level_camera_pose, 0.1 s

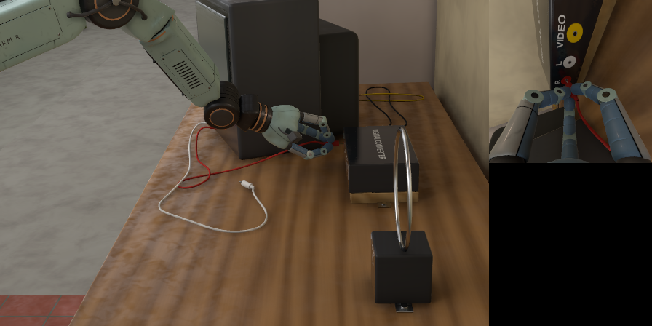R 147 510 1457, 87 44 24, -50 78 37, 5, tips 0 -8 144, 12 3 145, -11 4 145. Base. Camera 569, -2 35 94, 100 6 0
R537628614587544524450578537005t500500500i500500500m500500500 B500500500

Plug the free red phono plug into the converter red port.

R537628614587542526450577541000t500501499i489499495m511498495
